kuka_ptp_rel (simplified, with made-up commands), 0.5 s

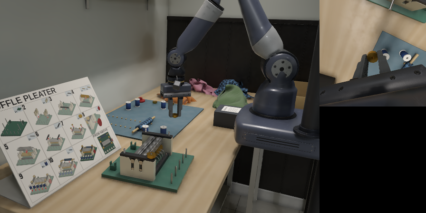R joints -13 37 108 0 35 -118, 414 80 123, 0 -1 -100, 75 66 -1, 24. Torso joints 578. Base. Camera 5 1119 510, 40 -87 -31, -91 -42 2

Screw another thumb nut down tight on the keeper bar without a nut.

PTP_REL {A1 -12.89, A2 -1.90, A3 -1.42, A4 -0.02, A5 3.08, A6 -27.34}
GRIP(0.9)
